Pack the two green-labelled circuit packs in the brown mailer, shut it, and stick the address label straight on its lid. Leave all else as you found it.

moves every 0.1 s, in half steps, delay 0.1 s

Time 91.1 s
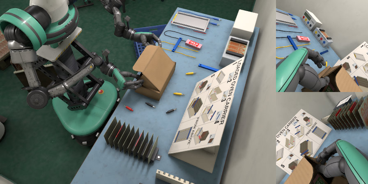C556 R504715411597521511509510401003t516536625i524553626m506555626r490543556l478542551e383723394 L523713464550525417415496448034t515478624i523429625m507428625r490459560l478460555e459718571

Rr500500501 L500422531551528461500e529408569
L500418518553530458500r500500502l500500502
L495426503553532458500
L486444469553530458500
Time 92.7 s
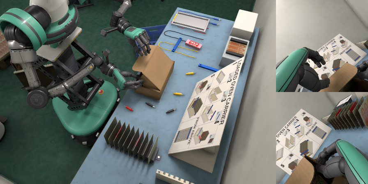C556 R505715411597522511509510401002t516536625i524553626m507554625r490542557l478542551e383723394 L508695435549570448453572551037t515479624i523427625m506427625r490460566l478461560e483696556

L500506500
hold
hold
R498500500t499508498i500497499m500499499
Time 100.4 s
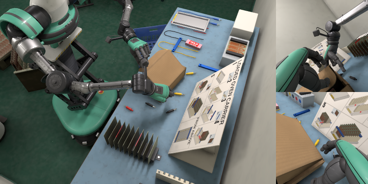C556 R526724400493592538599510496080t515499625i524594625m507594626r490540566l478539559e422689389 L507706427536569438465572560037t515479624i523428625m506427625r490459566l479460560e483698556

hold
R500500500 Lt500501500
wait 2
R497500504 L507504493
R493500507 L513510488500498500500
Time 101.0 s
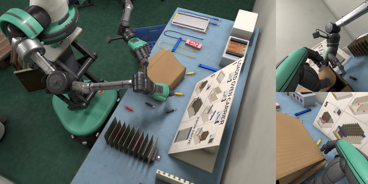C556 R526725401492592538599510496080t515499625i524594625m507594626r490540566l478539559e422689389 L507706427536569438465572560037t515479624i523428625m506427625r490459566l479460560e483698556

R493502505 L515512485
R493502505 L515512485500498500500
R495500505 L515510489
R495500505 L512510490502500500500t500498500e504494489
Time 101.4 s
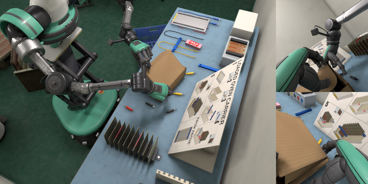C556 R525725402493592538599510496082t515499625i523597625m507594626r490540566l478539559e421690388 L510708424537570438464572560039t515481624i523428625m506427625r490459566l479460560e483699553

R495500505i501495501 L510508492502500500500e506492489
R495500505i501494501 L508508491502500500500
Ri501493501 L505506495t499497500
Ri501492501
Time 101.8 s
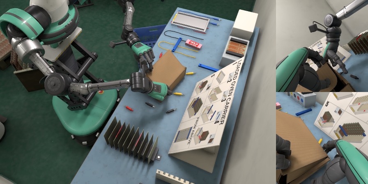C556 R524725402493592538599510495083t515499625i523599625m507594626r490540566l478539559e420691388 L512710422537571439464571561039t515481624i523427625m506427625r490459566l479460560e484698552

Ri502491501 Lt499497500
Lt499497500
R497500504i501491501 Lt499497500
hold
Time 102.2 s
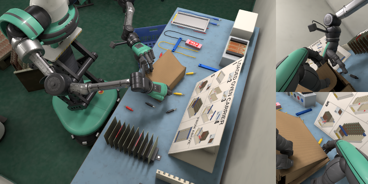C556 R524725402493592538599510495081t515499625i524596625m507594626r490540566l478539559e420691388 L512710422536571440464571561038t515480625i523427625m506427625r490459566l479460560e484698551

L502502498
R497500504i501492502 L503510496504498503500t500497499
L505520495507498506500
R497500505i501492501 L503524495511500506500
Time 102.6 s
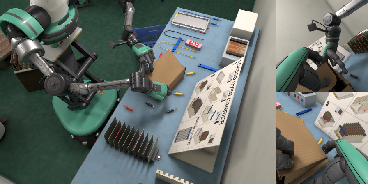C556 R524725402493592538599510495081t515499625i524595625m507594626r490540566l478539559e420691388 L512711422536572440463570561036t515478625i523427625m506427625r490459566l479460560e484698551

L501522494514500509500
L499520496520500512500
L499516496524500515500
R498500502 L499514496529502516500t499499500
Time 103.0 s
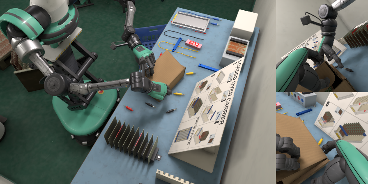C556 R524725403493592538599510495080t515499625i524594626m507594626r490540566l478539559e420691387 L512716421531580448458560568037t515479624i524426625m506427625r490459566l479460560e486694548

R500500500 L496514497533502519500i500503500
R502500498 L492516500533500519500t499496500
R505500497 L489518504531500518500t499495500e512456472
R505500497 L489522504525502515500t499494500i501503500
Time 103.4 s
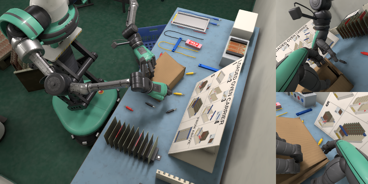C556 R524725402493592538599510495079t515499625i524593626m507594626r490540566l478539559e420691388 L512718422521592466452540578042t515483625i523426625m506426625r490459566l479460560e490684543

R505500497i500498500 L491526504520502510500t499494500
Ri499500500 L491530504513500507500i500504500m501503500
Ri499503500 L493528503507500506500
Ri500505500 L497526504t501498499i500504499m500504500
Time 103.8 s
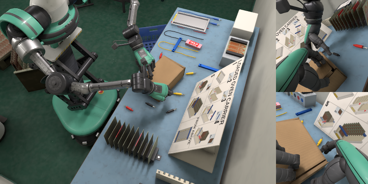C556 R525726402492592538599510496077t515499625i524588626m507594626r490540566l478539559e421690388 L510722423513597479450525583037t514477625i524426626m506425625r490459566l479460560e491680539

L500518500i500504499
Ri500503500 Lt501499499i500500499m500504500
Li500498501m500504500
L500500500500500500500t501499500i500497501
hold
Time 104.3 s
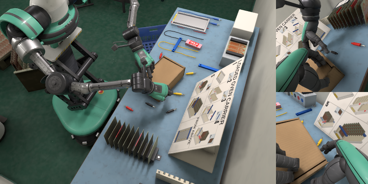C556 R525725402492592538599510496080t515499625i524594626m507594626r490540566l478539559e421690388 L509724423512597480450523583036t515478624i524429625m507426625r490459566l479460560e491680539

Lm500504500
Lt500499500
Lt500499500m499503500
R500498500t500501500m500498500 L500500500t500499500
R499482496t500507500i500495500m500493500 L497484504t499500500m499502499
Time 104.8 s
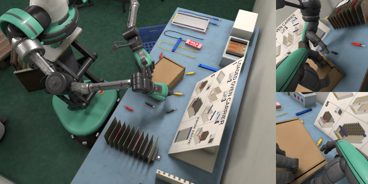C556 R525725402492592538599510496080t515499625i524594626m507594626r490540566l478539559e421690388 L509724423512597480450523583036t515478624i524427626m507428626r490459566l479460560e491680539

R498460487t500511500i500491500m500488500 L494464509
R491438474496502497500t500511500i500491500m500488500 L494438517500504500500t500501500m500499500
R478428457493506493500t500510500i500491500m500488500 L503426527500508500500m501497500
R462436437491510486500t500510500i500491500m500488500 L529432540498514500500
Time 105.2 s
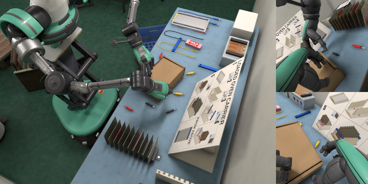C556 R524716398494593537600508495058t515510625i524585626m507581626r490540566l478539559e419687385 L509715426512597480451523584036t515479624i524427626m506429625r490459566l479460560e492676542

R448456422485512483500t500509500i500490500m500494500 L557448552498522498500e499468555
R441468417484514480500t500505500 L572458557498526500500
R442468415484514478500t500503499i500497499m500495499r500500499 L576460560498526500500
R442468415484514478500t500500499i500496499m500497499r500501500e410492459 L576460560498528500500
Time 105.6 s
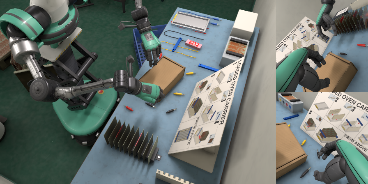C556 R515708383508596528599496486039t515519625i524575626m507573626r490540566l478539559e407687377 L518706435510597478463524590037t515479624i524427626m507427625r490459566l479460560e491671551

R440468414482516480500i500498500m500499500r500500501 L574460558498528498500
R438474414482516480500t500504500i500496500m500499500r500500499l501500499 L565464552498524498500
R440482414482516478500t500500501i500499500m500501500r500499500l501500500 L554470546498522500500
R440492412482516478500i500499500m499500500r499500500 L540478533500516500500
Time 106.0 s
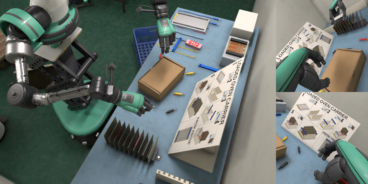C556 R503701364525596513595478477035t515521624i524571626m507570625r490540566l478539559e387686369 L534697447506597475480526594037t515479624i524427626m507427625r490459566l479460560e490671556

R438500412482516478500t500504499i500497499m500498499r500500499l500500499 L525488519500510498500
R438510412482514478500t500502500i500499500m500499500r500501500l500500501 L511494508
R438514412482514478500t500502500m500501500r500500501l500500501
R438516412482516478500i500501500r500500501
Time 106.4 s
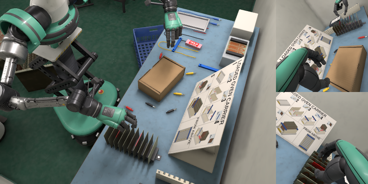C556 R491701345542591497586459471030t515523624i524569625m506568625r490540565l479539559e368683367 L540694452505596474488526596037t515479624i524427626m507427625r490459566l479460560e490671555

R440516412482518478500i500501500
R445516419484516480500
R451512429485512483500
R466510448488510487500
